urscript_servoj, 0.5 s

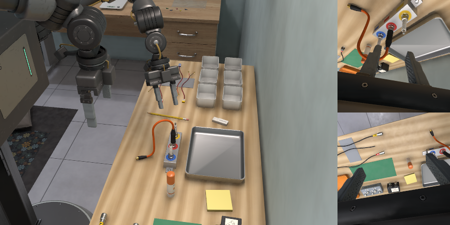R joints 155 12 -134 113 -41 49 -172, 436 -137 365, 0 0 -100, 0 100 0, 110. L joints 111 40 -118 112 -42 3 106, 558 167 170, 27 -43 -86, 85 53 0, 44. Torso joints 699. Camera 714 -799 881, -12 78 -61, 99 15 -1
servoj([2.7078, 0.2080, -2.3416, 1.9752, -0.7178, 0.8535, -3.0098]) # right
rq_move(0) # right
servoj([1.9446, 0.6898, -2.0518, 1.9574, -0.7329, 0.0461, 1.8485]) # left
rq_move(153) # left
set_torso([0.699])

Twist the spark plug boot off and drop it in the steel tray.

servoj([1.8712, 0.7174, -2.0387, 1.9070, -0.6315, 0.0984, 1.6512]) # left
rq_move(160) # left
